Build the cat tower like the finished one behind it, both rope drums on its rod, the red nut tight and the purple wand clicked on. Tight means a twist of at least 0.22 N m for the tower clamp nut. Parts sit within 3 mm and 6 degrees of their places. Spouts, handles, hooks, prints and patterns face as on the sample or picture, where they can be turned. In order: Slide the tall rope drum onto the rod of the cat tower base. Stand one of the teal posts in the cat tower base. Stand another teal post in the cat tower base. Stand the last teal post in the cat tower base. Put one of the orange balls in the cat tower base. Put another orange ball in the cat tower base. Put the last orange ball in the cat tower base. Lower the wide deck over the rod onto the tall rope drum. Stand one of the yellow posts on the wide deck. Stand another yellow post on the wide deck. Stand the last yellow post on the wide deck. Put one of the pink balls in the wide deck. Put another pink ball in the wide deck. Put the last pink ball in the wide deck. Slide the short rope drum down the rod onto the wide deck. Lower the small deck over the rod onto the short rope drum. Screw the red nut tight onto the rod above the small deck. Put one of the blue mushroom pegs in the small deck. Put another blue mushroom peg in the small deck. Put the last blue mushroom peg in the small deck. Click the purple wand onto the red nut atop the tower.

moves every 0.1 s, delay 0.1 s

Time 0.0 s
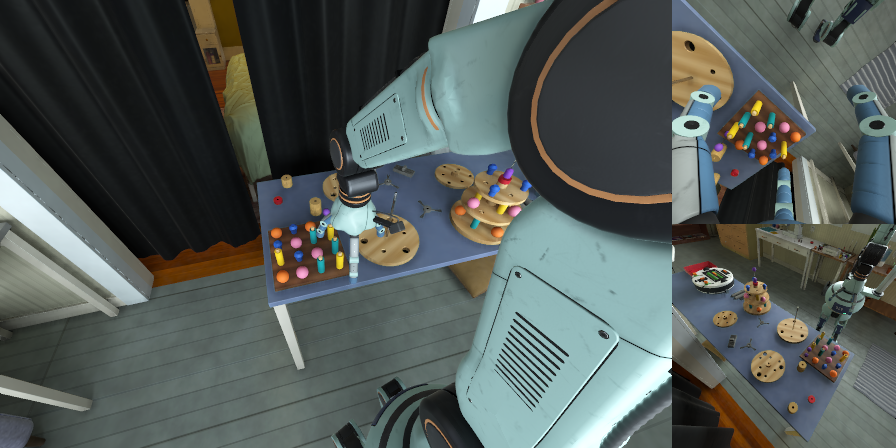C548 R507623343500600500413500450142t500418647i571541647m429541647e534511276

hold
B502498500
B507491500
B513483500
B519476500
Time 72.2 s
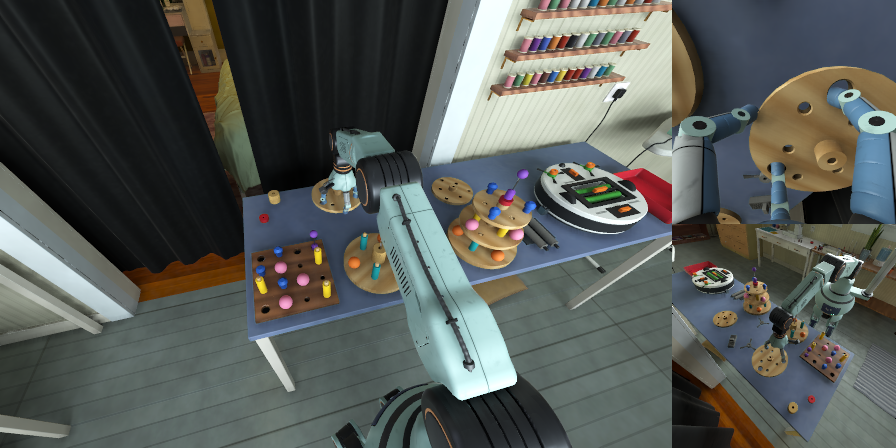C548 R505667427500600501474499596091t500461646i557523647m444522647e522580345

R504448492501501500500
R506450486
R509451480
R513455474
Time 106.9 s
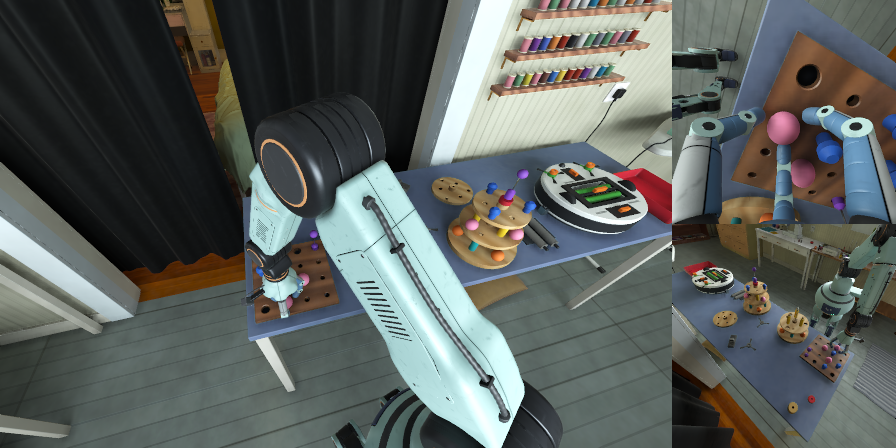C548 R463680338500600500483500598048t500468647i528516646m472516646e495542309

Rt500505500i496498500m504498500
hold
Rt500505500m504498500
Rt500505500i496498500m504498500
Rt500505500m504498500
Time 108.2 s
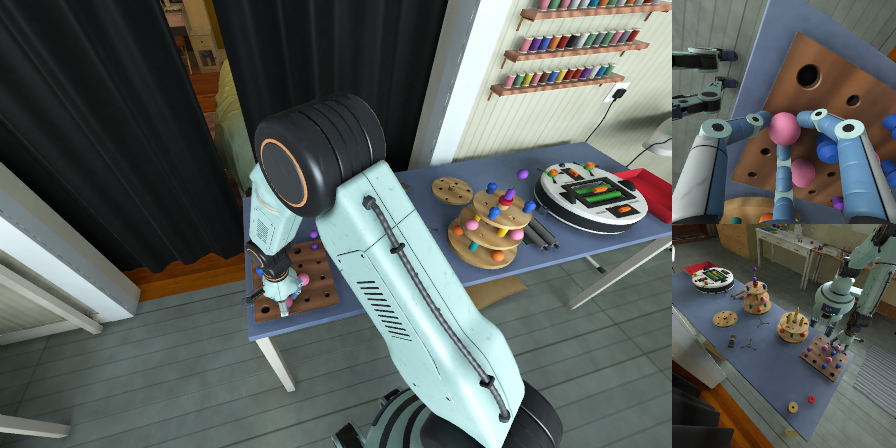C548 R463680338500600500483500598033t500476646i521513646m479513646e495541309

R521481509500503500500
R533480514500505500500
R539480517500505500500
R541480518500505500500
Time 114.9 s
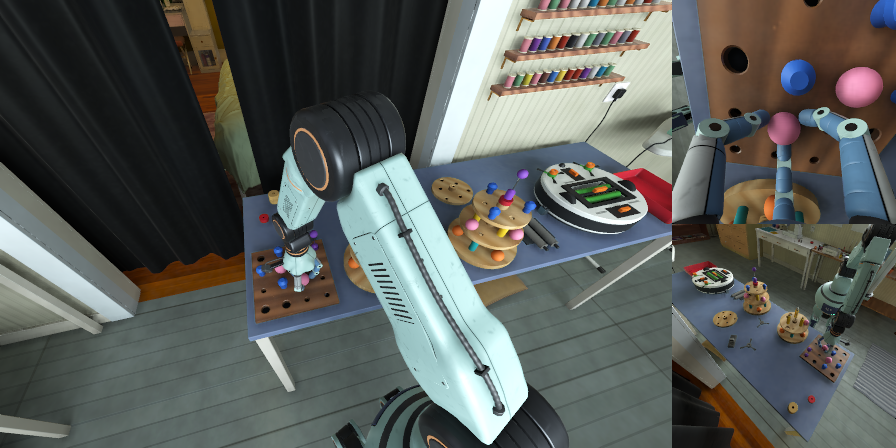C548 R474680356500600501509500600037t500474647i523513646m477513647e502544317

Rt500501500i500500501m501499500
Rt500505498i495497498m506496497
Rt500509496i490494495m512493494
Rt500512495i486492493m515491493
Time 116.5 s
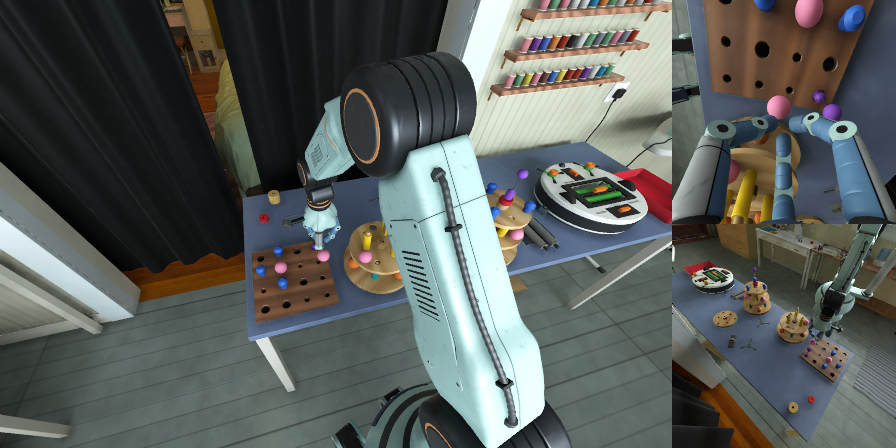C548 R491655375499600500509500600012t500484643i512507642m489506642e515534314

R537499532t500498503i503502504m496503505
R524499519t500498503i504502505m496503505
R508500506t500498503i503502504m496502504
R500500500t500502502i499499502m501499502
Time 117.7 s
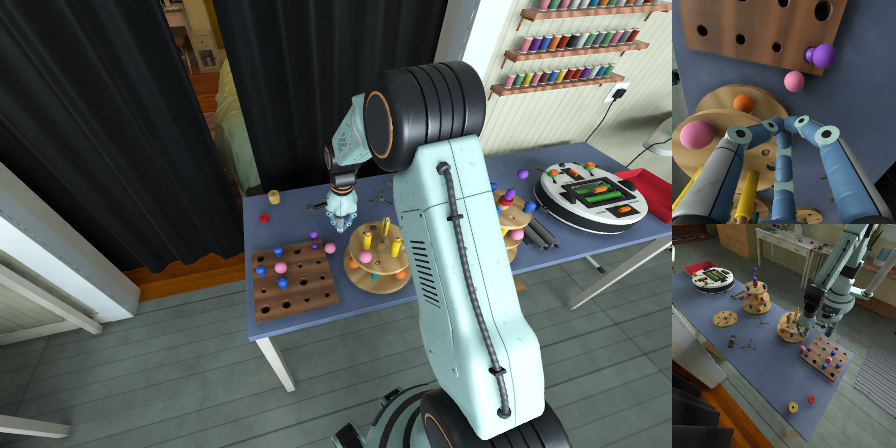C548 R503655386499600500509500600000t500492648i507504648m493504648e521538321

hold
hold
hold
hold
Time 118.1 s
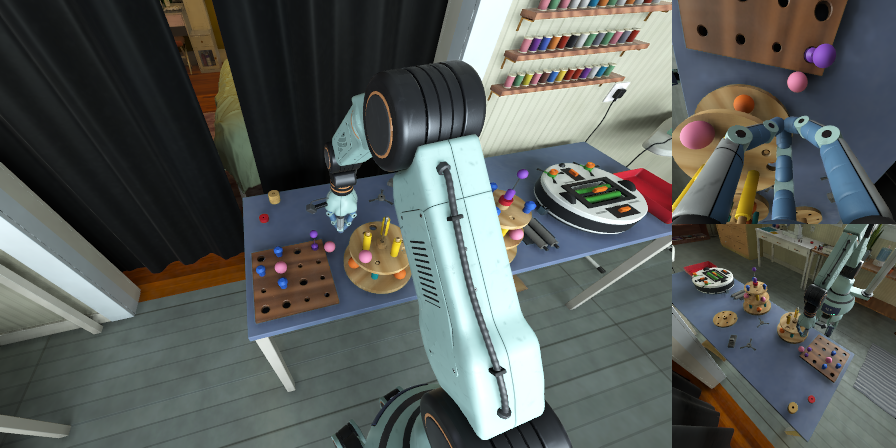C548 R503655386499600500509500600000t500493647i507504647m494504647e521538321

hold
R499501500
R496509502500503500500t500501499i497498498m503498498
R492519503500506500500t500489500i508505500m492505500
R487529505500509500500t500478500i518511500m481511500
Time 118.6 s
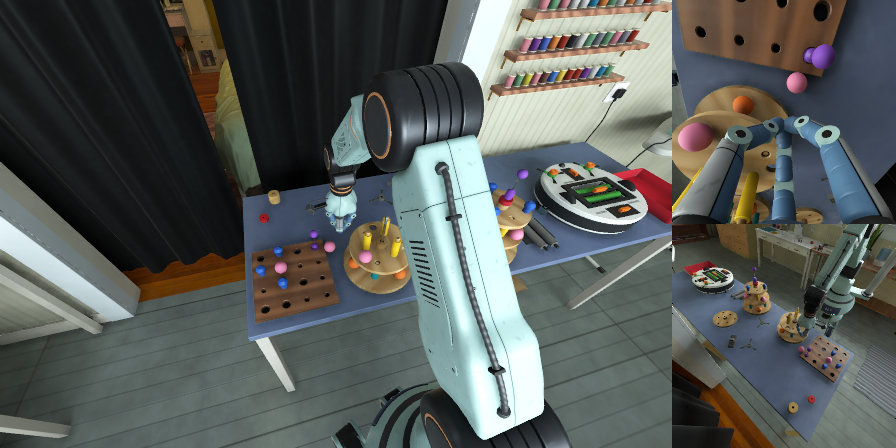C548 R502657386499600500511500599000t500493647i507504647m494504647e521539322

R484535506501511500500t500476500i520512500m479513500
R486531505501510500500i516509500m484509500
R490521504500507500500t500493499
R495511502
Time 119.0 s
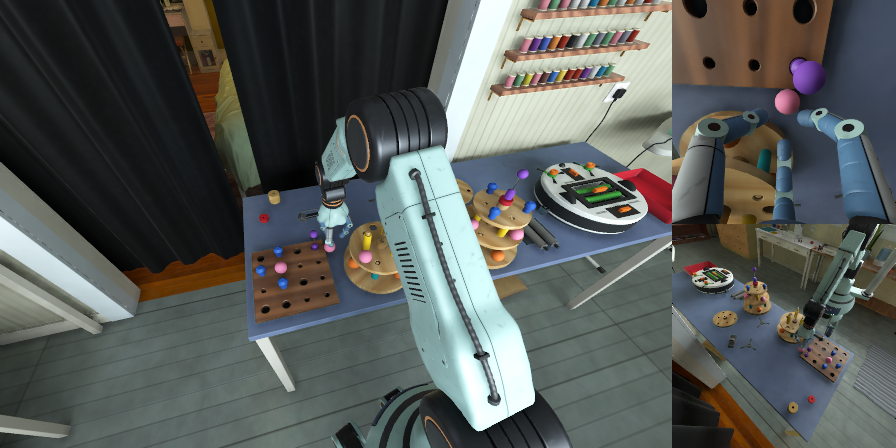C548 R496670388500600500525500597042t500469647i525514647m475515647e516548328

hold
hold
hold
R500506500
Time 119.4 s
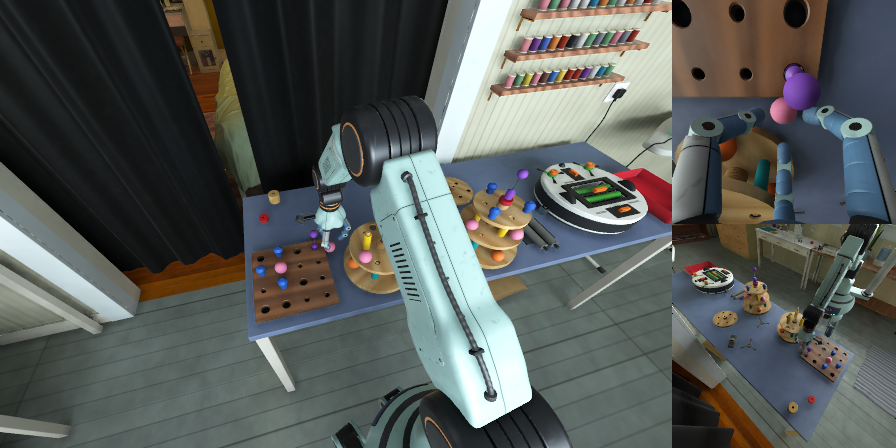C548 R495673389500600500528500596048t500467646i528516647m472516647e515550329

R500512500501501500500
R500514499
R500513499500500500500
R501513500
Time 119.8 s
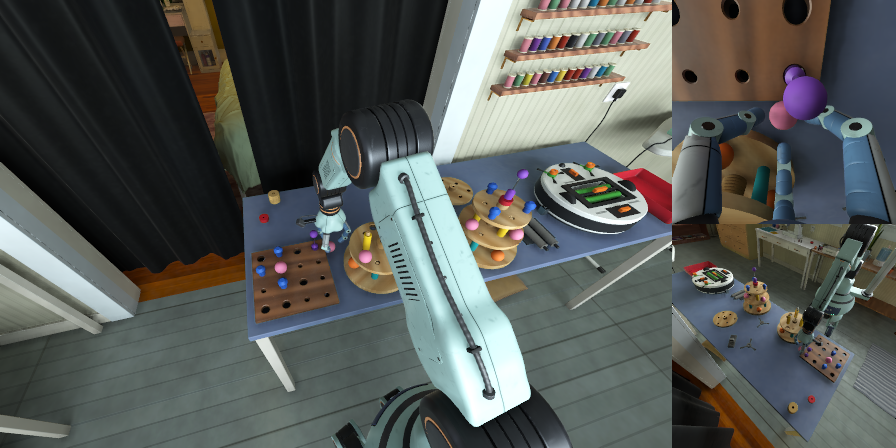C548 R495677389500600501528499596049t500467646i528516647m472516647e515552330

R500511500
R500505500
hold
hold
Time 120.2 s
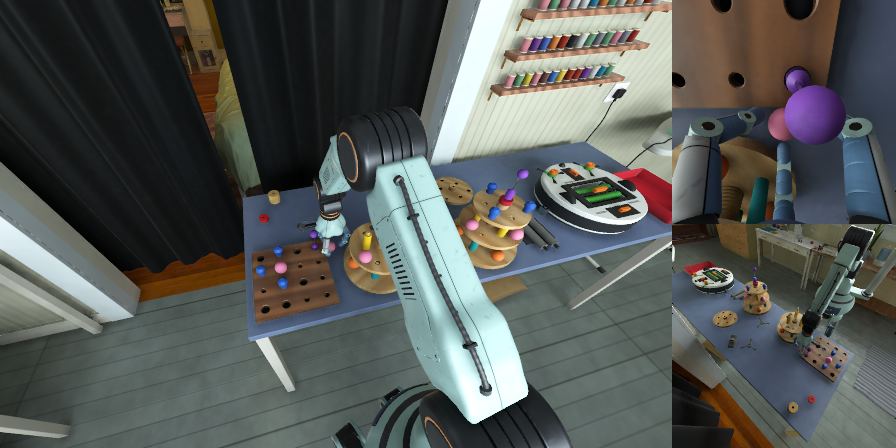C548 R495681389500600501528499596049t500467646i528516647m472516647e514555332

Rt500505500i495497500m505497500
hold
Ri495497500m505497500
Rt500504500i495497499m505497499
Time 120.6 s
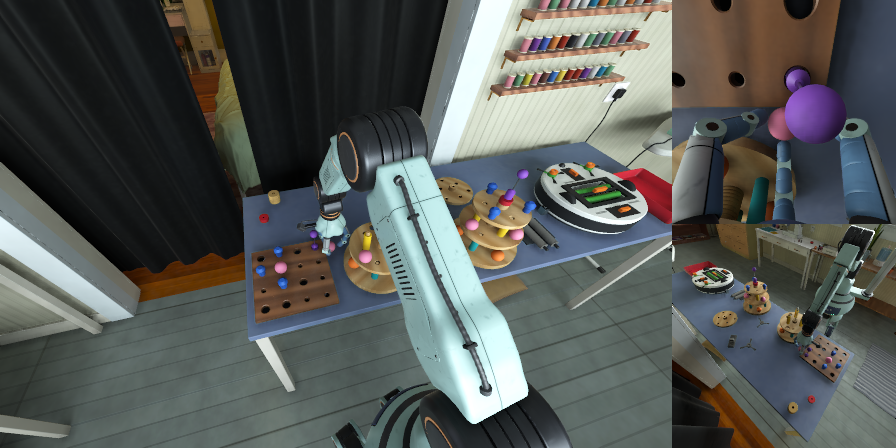C548 R495681389500600501528499596040t500472646i524514647m476514647e514555332

Rt500505500i498499499m505497499
Rt500499500i500500499m505497500
Rt500499500
Rt500503499i498498499m501499499
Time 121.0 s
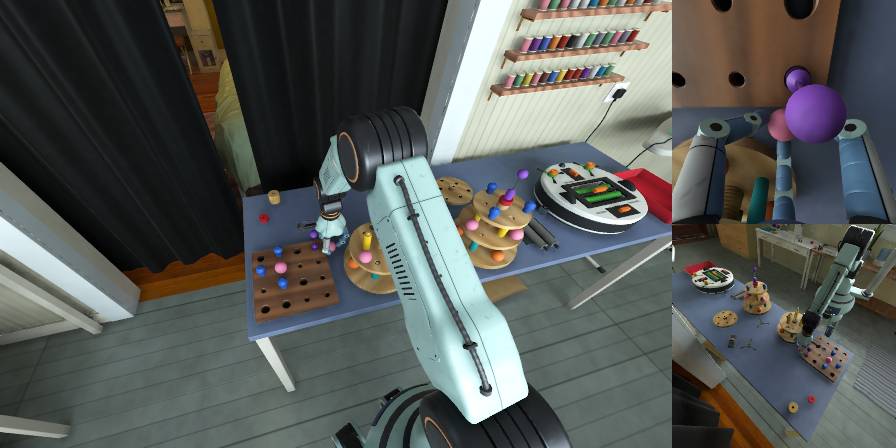C548 R495681389500600501528499596036t500472647i524514646m481511647e514555332

Rt500508498i492495498m506497497
Rt500510497i489493496m509495495
R500496500
R500488500
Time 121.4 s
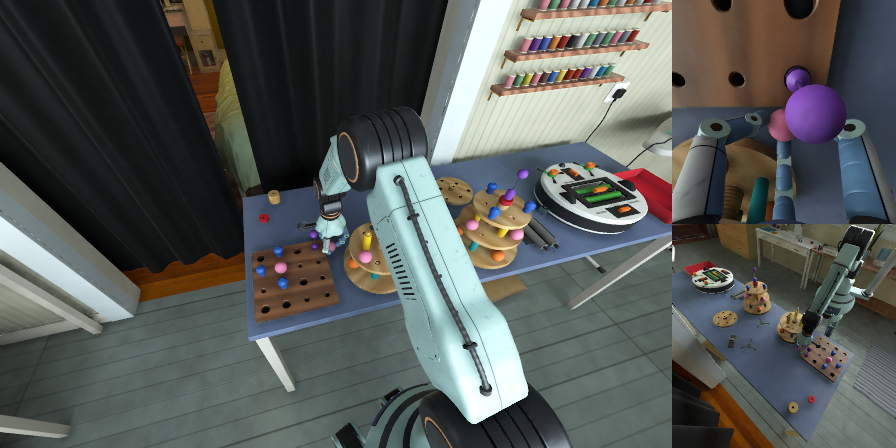C548 R495681389500600501528499596033t500474647i522514646m482511646e514555332

R500475500500499500500i490494496
R501462500500497500500
R506454501500495500500
R515452502500495500500
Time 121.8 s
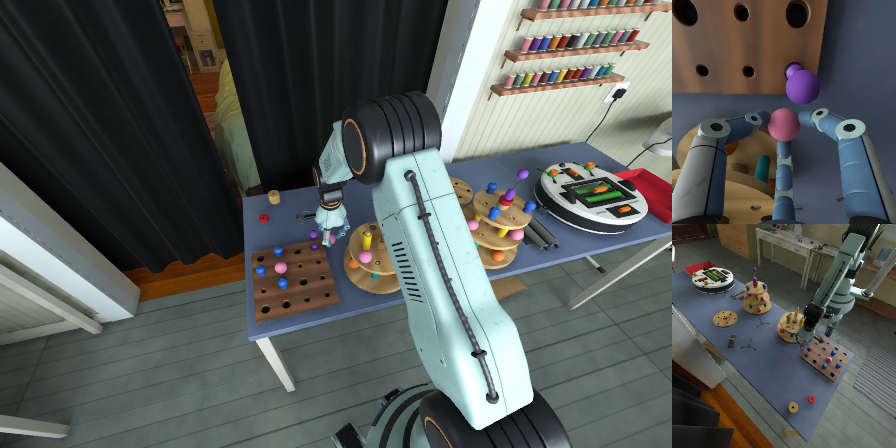C548 R496668389500600501525499597033t500474647i522514646m482511646e516548328

R528459504500495500500t500509497i489493496m509495496
R541472505499495500500t500510496i487492494m511494495
R549487506499495499500t500509497i489493495m509495496
R552497507500495499500t500508497i490494496m508496497
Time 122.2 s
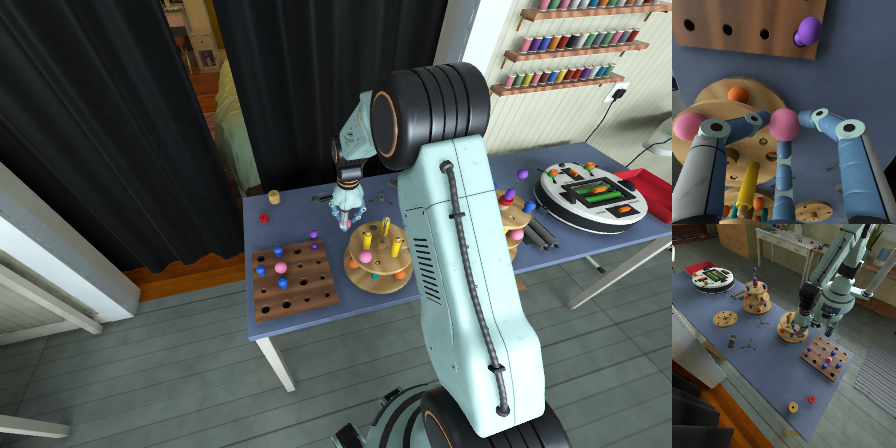C548 R510653391499600501517499598032t500475646i522514646m482511646e523538322

R546502506500496500500t500509497i489493495m509495496
R536503504500497500500t500508497i490494496m508496497
R522503502
R508501501500499499500
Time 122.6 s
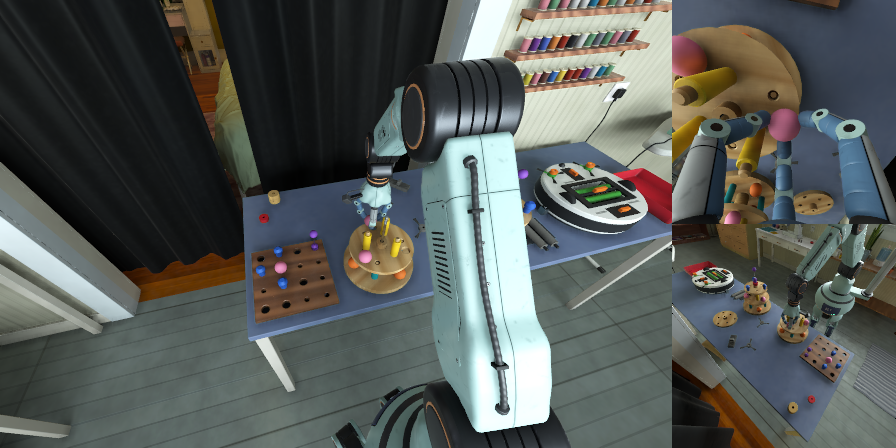C548 R528653393499600501512499599032t500475646i522514646m481511646e532537323

hold
hold
hold
R502505501
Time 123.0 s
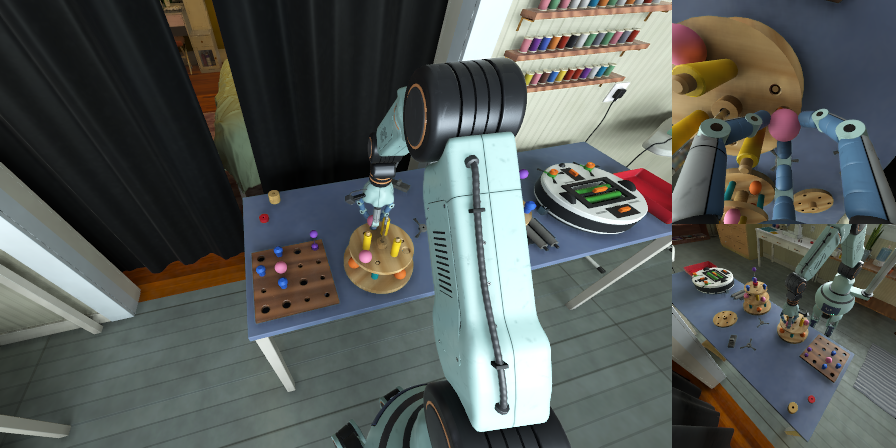C548 R529653393500600501511499599032t500475646i522514646m481511646e533538323

R503510501
R502511501
R500509500
R500505500
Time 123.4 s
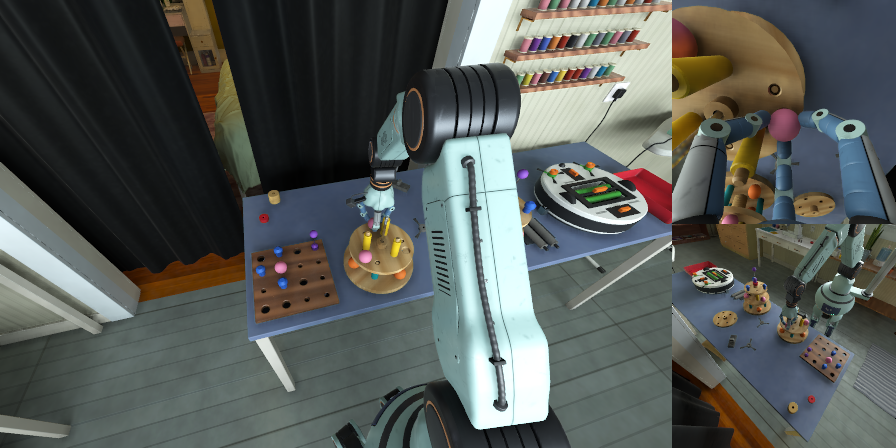C548 R530657393500600501511499599032t500475646i522514646m481511646e533539325

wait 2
Rt500504499i495496498m504498498
Rt500499500i499500500m500499500
Rt500498500i502501500m498501500
Rt500496500i504502500m496502500
R500501500499500500500t500495500i505502500m492505500
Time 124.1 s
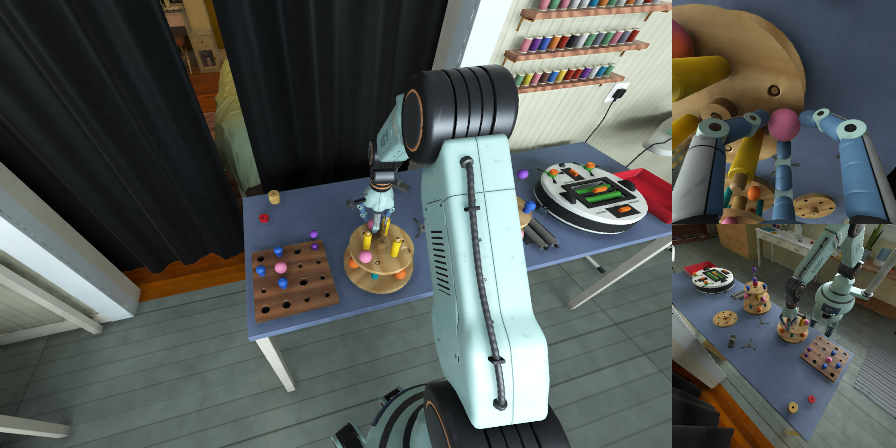C548 R530658393500600501511499599036t500473647i523515646m480511646e533540326

Ri505502500
Rt500498500i502500500m495503500
hold
R500494500
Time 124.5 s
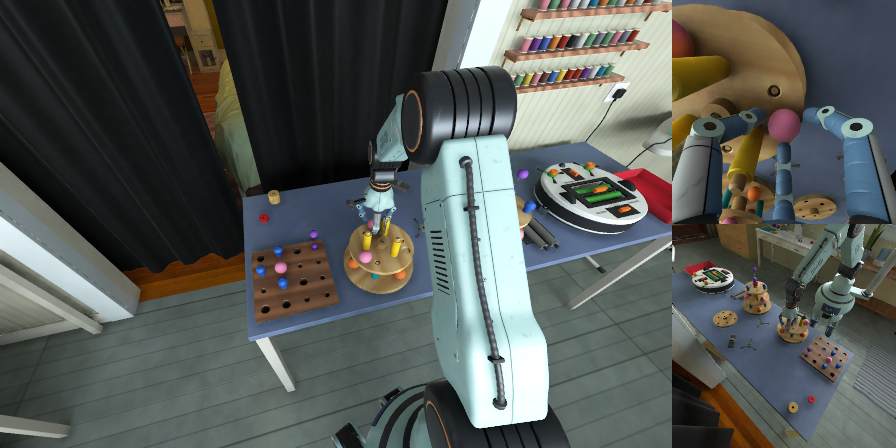C548 R530658393500600500511500599047t500468647i528517646m473516646e533540326

R500484500501500500500
R495476498501501500500
R485472494500502500500
R472480490500502500500t500499500i501500500m499500500
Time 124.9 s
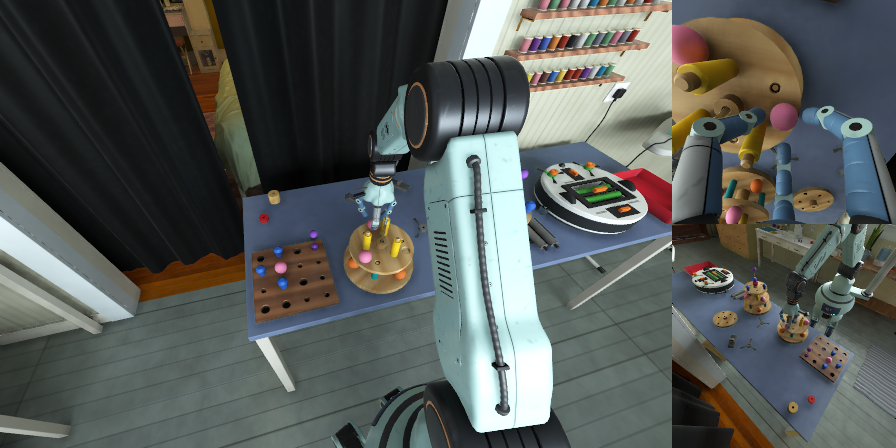C548 R528651392500600501512499599047t500468647i528516646m473516646e533537323

R461495486500502500500
R455505484500502500500
R453509483499502500500
R453509483499502500500
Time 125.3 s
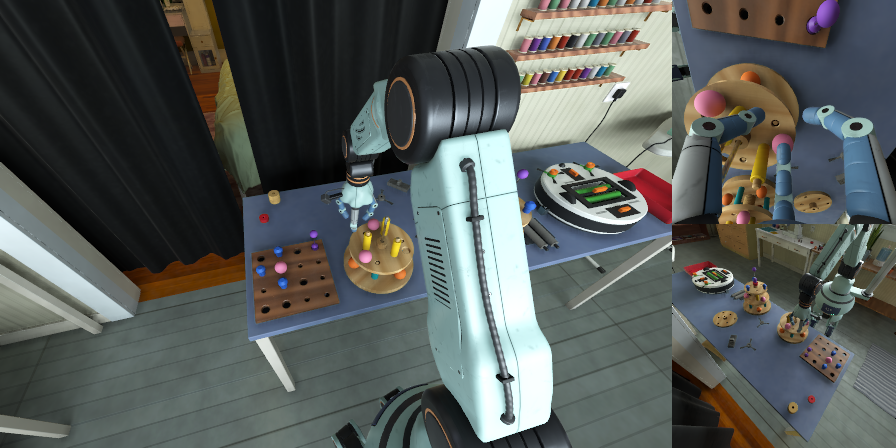C548 R511649386500600501515499599049t500467647i528516646m472516646e526534318

R454509484500503501500
R453508483500503501500
R454508483
R454508483500502500500
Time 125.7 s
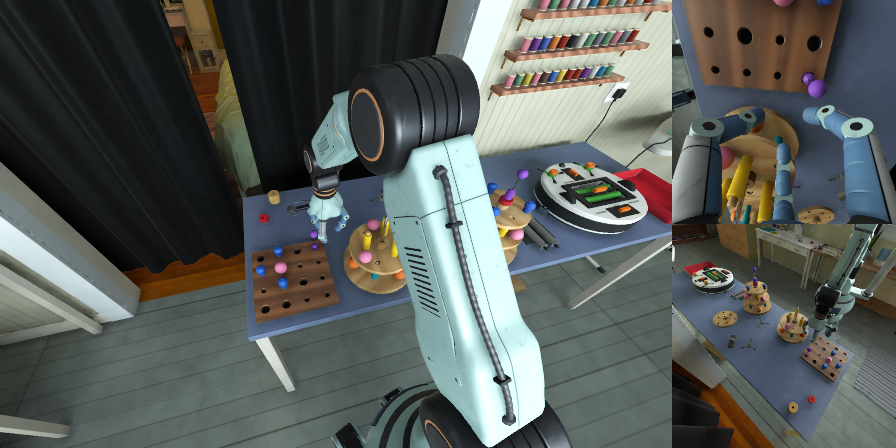C548 R490652379500600501519499598049t500467647i528516646m472516646e517535316

R453509483500503501500
R453509484500502501500
R454510484500502501500
R459517485500502501500
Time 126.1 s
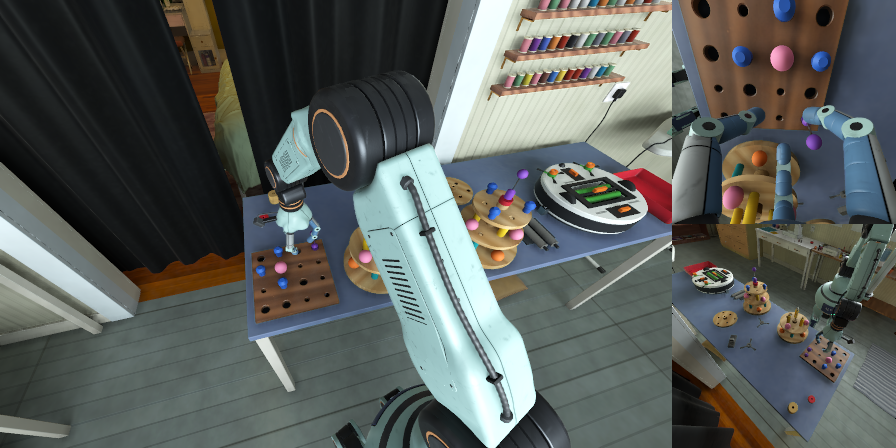C548 R469656372500600501522499597049t500467647i528516646m472516646e507538315

R466528487500502500500
R477531492500502500500
R488528496500502501500
R497518499
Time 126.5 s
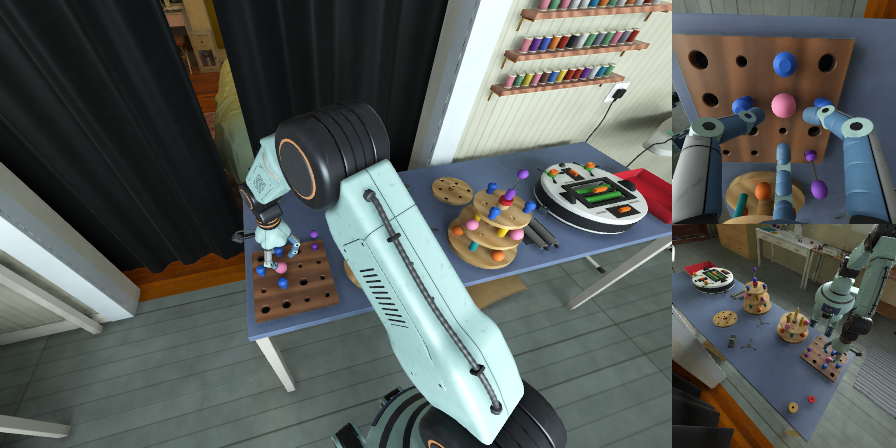C548 R456668367501600500526499597049t500467647i528516646m472516646e498546316

R500508499
hold
hold
hold
R500505501
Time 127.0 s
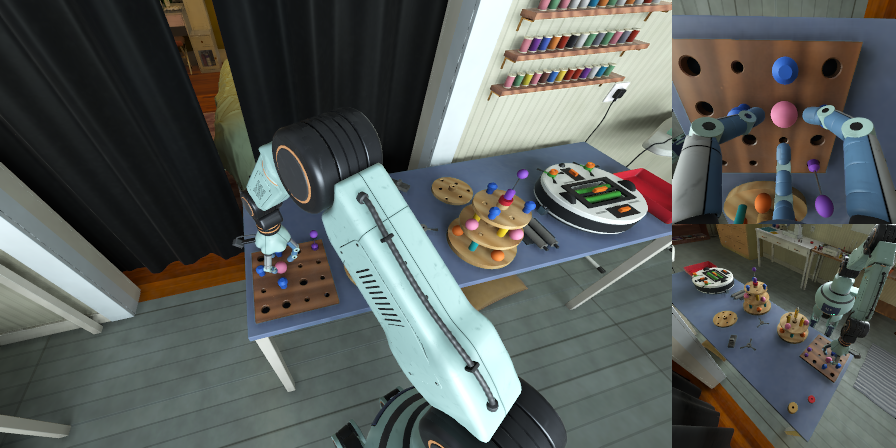C548 R456671367500600501526499596049t500467647i528516646m472516646e496549317

R500511501
R500514500
R501514500
R500512500
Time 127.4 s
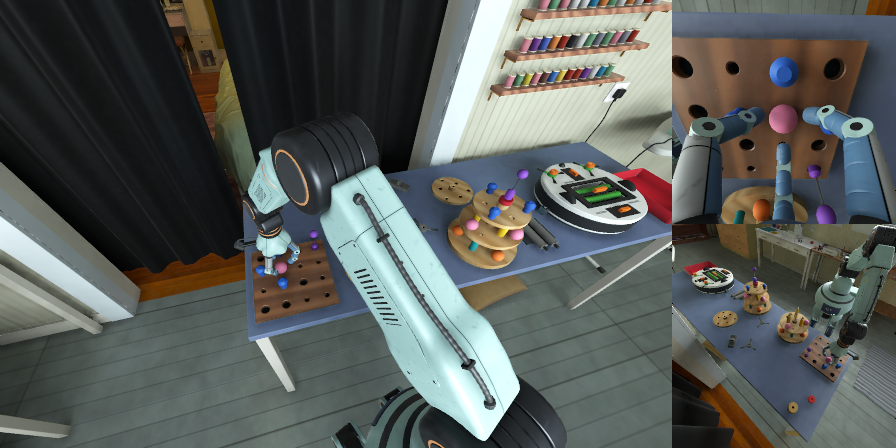C548 R456675367500600501526500596049t500467647i528516646m472516646e495551319

R500510500
R500506500
R500502500
hold
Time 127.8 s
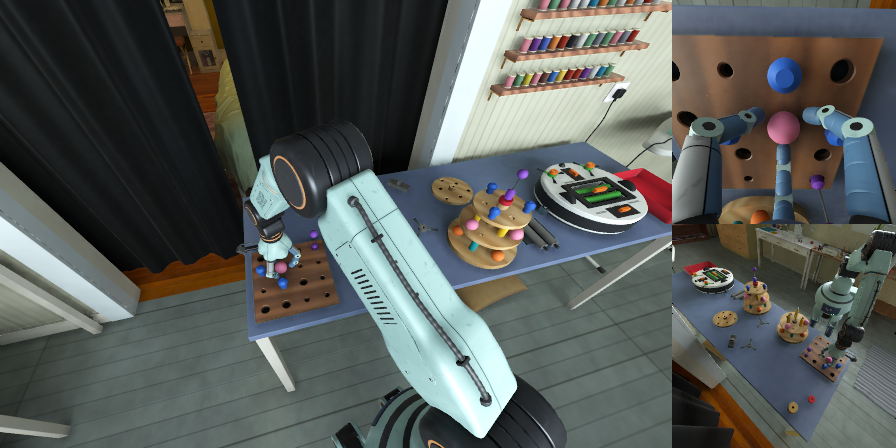C548 R456680367500600501526500596049t500467647i528516646m472516646e494554320

Rt500505500i496498500m504498500
hold
Rt500505500i496498500m504498500
Rt500505500i496498500m504498500
Rt500505500i496498500m504498500
